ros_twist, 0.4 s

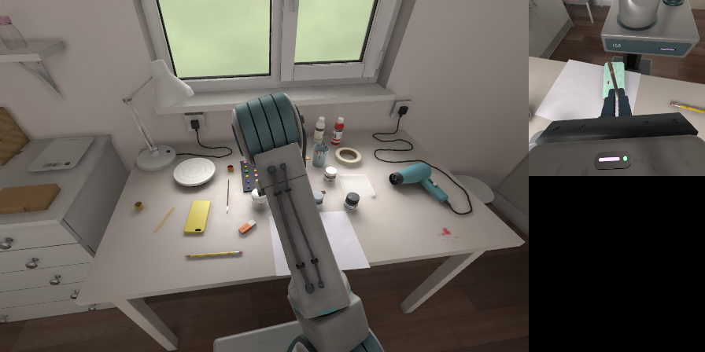R 427 -14 861, -74 -17 -65, -23 97 1, 5. Base. Head -11 42. Camera 5 134 1420, 72 -14 -67, -20 -98 0

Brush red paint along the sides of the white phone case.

twist: {linear: {x: -0.008, y: 0.017, z: -0.001}, angular: {x: 0.00, y: 0.00, z: 0.19}}
gripper: {position: 0.000}
cmd_vel: {linear: {x: 0.000, y: 0.000}, angular: {z: 0.000}}
head: {pan: 0.00, tilt: 0.00}
